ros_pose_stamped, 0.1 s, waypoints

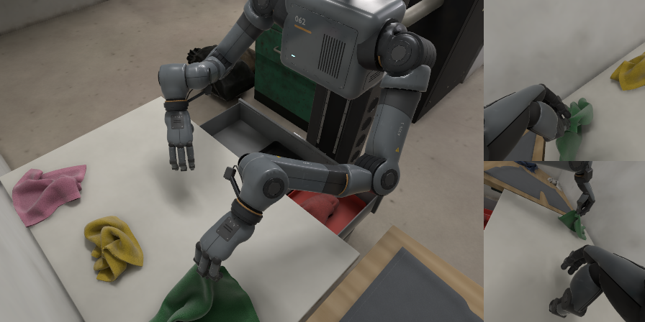R 518 -111 223, 0 0 -100, 62 78 0, 61, tips 17 8 124, 27 85 124, 6 86 125, -16 87 121. L 690 202 260, 20 0 -98, -98 -6 -20, 0, tips 18 -45 121, 25 -60 125, 6 -58 124, -13 -53 121. Base. Camera 872 490 953, -46 -49 -74, -73 69 0
right_pose: {position: {x: 0.5181, y: -0.1114, z: 0.2234}, orientation: {x: -0.329, y: -0.944, z: -0.001, w: 0.003}}
right_gripper: {position: 0.0612}
right_thumb: {thumb_x: 0.0170, thumb_y: 0.0081, thumb_z: 0.1237}
right_index: {index_x: 0.0271, index_y: 0.0854, index_z: 0.1244}
right_middle: {middle_x: 0.0056, middle_y: 0.0860, middle_z: 0.1246}
right_ring: {ring_x: -0.0161, ring_y: 0.0865, ring_z: 0.1207}
left_pose: {position: {x: 0.6903, y: 0.2023, z: 0.2597}, orientation: {x: -0.723, y: 0.683, z: -0.072, w: 0.071}}
left_gripper: {position: 0.0000}
left_thumb: {thumb_x: 0.0177, thumb_y: -0.0447, thumb_z: 0.1207}
left_index: {index_x: 0.0247, index_y: -0.0604, index_z: 0.1251}
left_middle: {middle_x: 0.0056, middle_y: -0.0584, middle_z: 0.1244}
left_ring: {ring_x: -0.0131, ring_y: -0.0532, ring_z: 0.1209}
base: {forward: 0.0000, left: 0.0000, turn_left: 0.000}

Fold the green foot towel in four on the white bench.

right_pose: {position: {x: 0.5186, y: -0.1113, z: 0.2227}, orientation: {x: -0.327, y: -0.945, z: -0.001, w: 0.002}}
right_gripper: {position: 0.0607}
right_thumb: {thumb_x: 0.0166, thumb_y: 0.0081, thumb_z: 0.1237}
right_index: {index_x: 0.0272, index_y: 0.0852, index_z: 0.1244}
right_middle: {middle_x: 0.0056, middle_y: 0.0858, middle_z: 0.1245}
right_ring: {ring_x: -0.0163, ring_y: 0.0866, ring_z: 0.1207}
left_pose: {position: {x: 0.6902, y: 0.2023, z: 0.2591}, orientation: {x: -0.723, y: 0.683, z: -0.072, w: 0.070}}
left_thumb: {thumb_x: 0.0207, thumb_y: -0.0667, thumb_z: 0.1094}
left_index: {index_x: 0.0227, index_y: -0.0417, index_z: 0.1176}
left_middle: {middle_x: 0.0056, middle_y: -0.0502, middle_z: 0.1208}
left_ring: {ring_x: -0.0133, ring_y: -0.0540, ring_z: 0.1209}
base: {forward: 0.0006, left: 0.0000, turn_left: -0.001}
